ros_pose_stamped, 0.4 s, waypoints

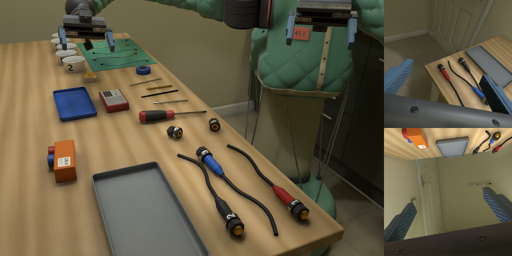R 538 -628 212, 85 46 -27, -51 85 -14, 110. L 645 -68 289, 89 -11 -45, -14 -99 -2, 110. Camera 1427 -210 493, -86 -14 -48, -16 99 1
right_pose: {position: {x: 0.5379, y: -0.6283, z: 0.2123}, orientation: {x: -0.250, y: 0.758, z: 0.107, w: 0.593}}
right_gripper: {position: 0.1100}
left_pose: {position: {x: 0.6451, y: -0.0683, z: 0.2892}, orientation: {x: 0.849, y: -0.064, z: 0.524, w: 0.025}}
left_gripper: {position: 0.1100}

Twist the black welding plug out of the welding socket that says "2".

right_pose: {position: {x: 0.5717, y: -0.5996, z: 0.1926}, orientation: {x: -0.432, y: 0.652, z: 0.144, w: 0.606}}
left_pose: {position: {x: 0.6966, y: -0.1358, z: 0.2216}, orientation: {x: 0.863, y: 0.106, z: 0.490, w: -0.062}}
